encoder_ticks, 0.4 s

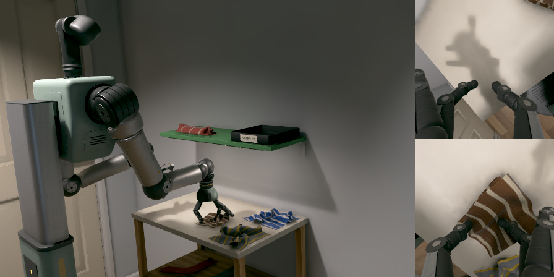R joints 22 -7 -16 69 -6 -91 53, 569 -63 19, 1 1 -100, 88 -48 0, 45, tips 0 -32 144, 23 99 132, 0 31 146, -23 102 129. L joints -1 4 -10 111 0 -89 51, 519 189 103, 34 0 -94, -71 -65 -26, 25, tips 0 22 145, 23 -103 129, 0 -20 147, -23 -103 129. Torso joints 847. Base. Camera -614 -1416 701, 66 73 -18, 74 -67 -6
2298,1967,1861,2827,1979,1013,2646,45,0,-32,144,23,99,132,0,31,146,-23,102,129,2035,2094,1935,3310,2047,1031,2633,25,0,22,145,23,-103,129,0,-20,147,-23,-103,129,847,0,0,2048

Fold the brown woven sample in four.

2293,1965,1858,2829,1981,1010,2647,34,0,-26,144,23,103,128,0,26,146,-23,103,129,2036,2094,1935,3310,2047,1031,2633,24,0,23,146,23,-103,129,0,-20,146,-23,-103,129,847,0,0,2048
